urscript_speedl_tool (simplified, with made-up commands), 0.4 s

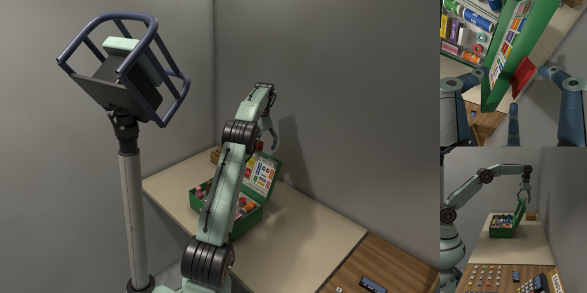R 174 659 1112, 0 100 0, 77 0 63, 93, tips 0 -55 146, 47 27 146, -47 27 147. Base. Camera 962, -1 51 86, 100 1 0

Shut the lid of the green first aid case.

speedl(in_tool([0.040, -0.029, 0.108, 0.01, -0.02, -0.10]), a=5)
rq_move(87)
set_thumb([0.000, 0.000, 0.000])
set_index([0.000, 0.000, 0.000])
set_middle([0.000, 0.000, 0.000])
set_base([0.000, 0.000, 0.000])
